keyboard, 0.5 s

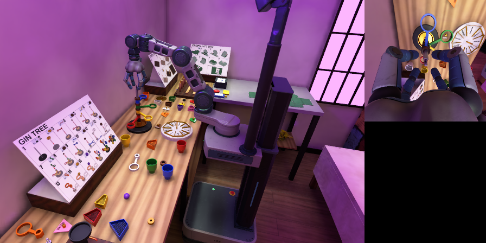R -263 500 1251, 0 100 0, 59 0 -80, 50, tips 0 -34 157, 34 0 158, 0 34 158, -34 0 158. Base. Camera 802, 2 51 86, 100 -4 0

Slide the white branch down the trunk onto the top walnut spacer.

> d13 r4 s80 q2
